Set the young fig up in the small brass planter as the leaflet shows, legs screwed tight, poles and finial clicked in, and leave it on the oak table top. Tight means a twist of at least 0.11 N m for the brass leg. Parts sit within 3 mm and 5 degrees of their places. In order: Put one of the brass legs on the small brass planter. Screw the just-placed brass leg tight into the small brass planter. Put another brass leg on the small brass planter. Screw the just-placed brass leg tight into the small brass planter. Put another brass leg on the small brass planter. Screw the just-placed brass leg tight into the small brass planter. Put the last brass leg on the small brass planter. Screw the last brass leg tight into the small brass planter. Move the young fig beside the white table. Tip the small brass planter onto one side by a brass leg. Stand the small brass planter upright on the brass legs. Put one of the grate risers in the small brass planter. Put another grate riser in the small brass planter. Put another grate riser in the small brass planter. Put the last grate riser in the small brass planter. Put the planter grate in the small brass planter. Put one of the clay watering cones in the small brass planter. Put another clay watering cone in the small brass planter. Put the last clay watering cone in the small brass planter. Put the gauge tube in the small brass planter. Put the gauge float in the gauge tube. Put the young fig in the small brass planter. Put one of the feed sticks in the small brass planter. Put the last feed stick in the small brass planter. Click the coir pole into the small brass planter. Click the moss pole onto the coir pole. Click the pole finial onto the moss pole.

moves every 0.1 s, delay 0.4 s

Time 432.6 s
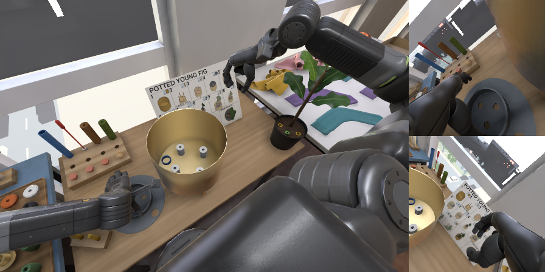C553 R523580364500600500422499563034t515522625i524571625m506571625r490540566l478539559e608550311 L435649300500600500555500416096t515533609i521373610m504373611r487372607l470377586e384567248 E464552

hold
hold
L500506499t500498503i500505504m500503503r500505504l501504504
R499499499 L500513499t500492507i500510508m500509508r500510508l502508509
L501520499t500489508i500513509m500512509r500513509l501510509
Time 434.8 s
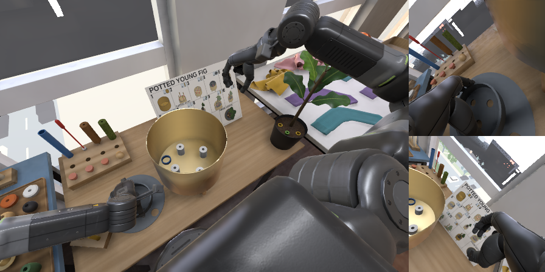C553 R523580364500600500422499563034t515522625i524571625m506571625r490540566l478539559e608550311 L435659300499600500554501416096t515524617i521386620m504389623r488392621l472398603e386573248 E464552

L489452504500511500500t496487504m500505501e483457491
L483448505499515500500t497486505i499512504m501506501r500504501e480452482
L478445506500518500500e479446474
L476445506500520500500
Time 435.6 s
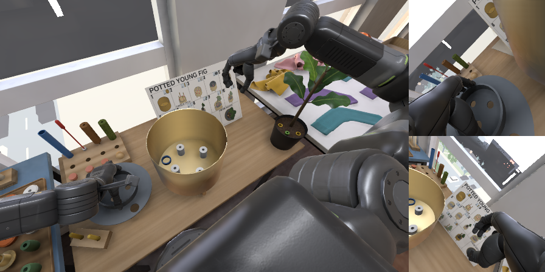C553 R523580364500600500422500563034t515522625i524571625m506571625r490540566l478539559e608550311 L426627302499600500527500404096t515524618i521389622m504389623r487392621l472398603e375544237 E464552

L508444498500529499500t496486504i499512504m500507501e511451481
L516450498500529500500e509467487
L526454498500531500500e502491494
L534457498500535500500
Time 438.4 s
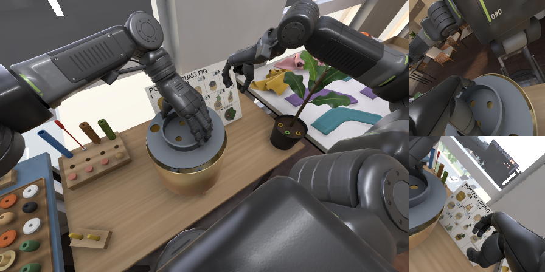C553 R523580364500600500422500563034t515522625i524571625m506571625r490540566l478539559e607550311 L484585322498600494420502560096t514523618i522388622m504389623r487392621l472398603e425538279 E464552

L499531498t497488504r501507502
L499533499
L499533499
L500531499
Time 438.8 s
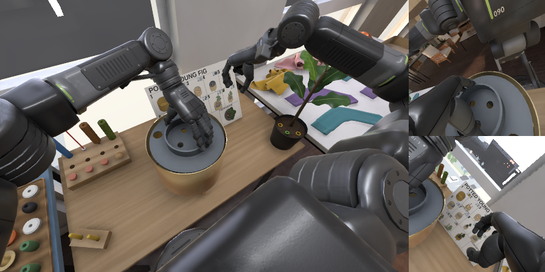C553 R523580363500600500422500563034t515522625i524571625m506571625r490540566l478539559e607550311 L484594321495599487420504559096t514523618i521388622m504389623r488392621l472398603e428544280 E464552

L500527499e506525499
L500523499e506522498
L500517499e506514499
L500512499e505508499
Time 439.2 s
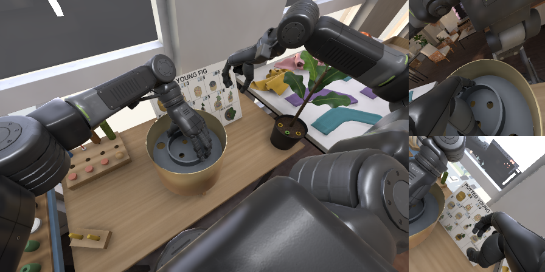C553 R523580364500600500422500563034t515522625i524571625m506571625r490540566l478539559e607550311 L485608321495599487420503559096t514523618i521388622m504389623r488392621l472398603e430553280 E464552

L499509498t498487504i499509503m501508502r501507502e504505500
L499508498e504504501
L499504499e504502501
Le504501501
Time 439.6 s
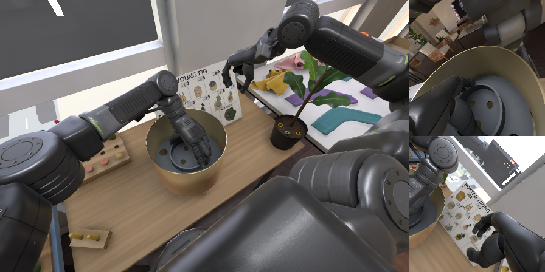C553 R523580364500600500422500563034t515522625i524571625m506571625r490540566l478539559e607550311 L485616321495599487420503559096t514523618i521388622m504389623r488392621l472398603e431559280 E464552

hold
hold
hold
L500501499t502494503i499504502m500504501r501504501l500499500
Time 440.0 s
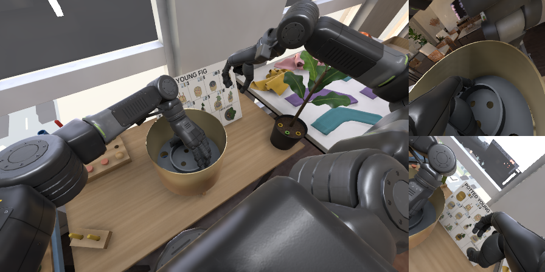C553 R523580364500600500422499563034t515522625i524571625m506571625r490540566l478539559e607550311 L485619322495599487420504559096t514523618i522388622m505389623r488392621l472398603e432561280 E464552

L500502499t499500500i500499500m499500500r499500500
Lt499500499m500499499r500499499
L499501499500500500500t499500499i500498499m500498499r500498499l500499499
Lt499501499i500498499m500498499r500498499l500498499
Lt500502498i500496498m500497498r500497499
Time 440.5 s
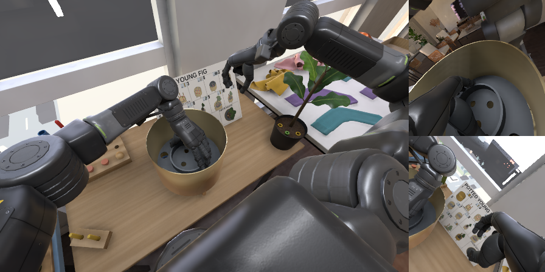C553 R523581364500600500422500563034t515522625i524571625m506571625r490540566l478539559e607550311 L485619322496599487420504560096t516525618i522388622m505389623r488392621l472397603e432562280 E464552

Lt499505495i499490492m500493494r500490493l500491494
L499498498t499509491i499488489m500490492r500486490l500487489
L499490498t500504496i500490492l500489491
L499480499t500500501i500498497
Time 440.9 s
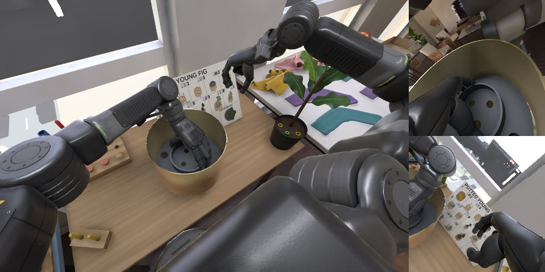C553 R523581364500600500422500563034t515522625i524571625m506571625r490540566l478539559e607550311 L485619322496599487420504560096t515526616i522385620m504385621r487389620l472395602e432562280 E464552

L499470499t500498502i500502501l499496496
L499462498t500499501l499496496e496478503
L495456495t500499501l499497497
L488453491
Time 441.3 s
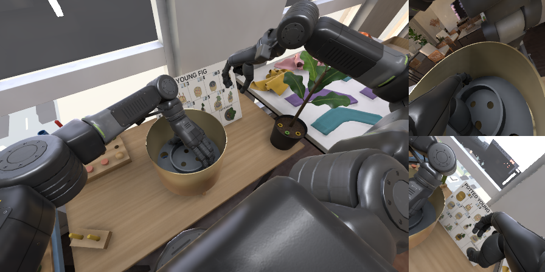C553 R523581364500600500422500563034t515522625i524571625m506571625r490540566l478539559e607550311 L485617321495599487420504560096t515533609i521373611m504376614r487376610l472384593e431561280 E464552

L475454482
L462457473500498500500e453479483
L451467466500490500500e437483470
L446478462501481500500e429490457
